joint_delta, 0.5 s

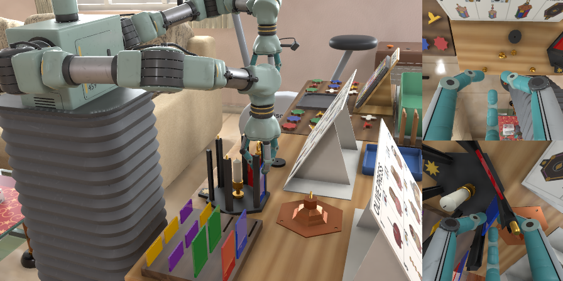R joints 93 0 -111 64 -101 85 -144, 558 43 877, -1 2 -100, 100 3 -1, 20, tips 0 -20 146, 14 9 146, -15 9 146. L joints 112 61 -108 99 -115 110 -58, 478 386 1018, 0 0 -100, 51 -86 0, 33, tips 0 25 146, 21 -12 147, -21 -12 147. Torso joints 361. Base. Camera 852 -962 1412, -37 84 -40, 92 38 -6

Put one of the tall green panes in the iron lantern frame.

R609583535602521585472504t500500501i503501500m497501500 L500499500500500500501501t500500500i500500500m500500500 B500500500
